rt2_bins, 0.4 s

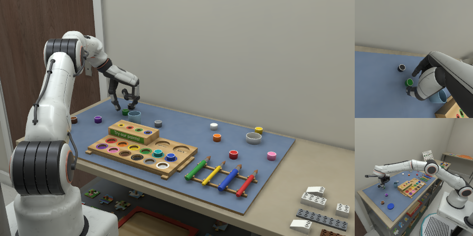R 809 245 51, -1 0 -100, 69 -72 -1, 24, tips 21 35 177, 22 98 178, 9 62 106, -14 57 94, -31 56 84. Base. Camera -509 -580 677, 84 37 -41, 41 -91 1

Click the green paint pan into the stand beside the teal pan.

0 128 128 118 128 128 128 223 128 132 129 128 125 128 128 128 128 128 128 128 128 128 128 128 128 128
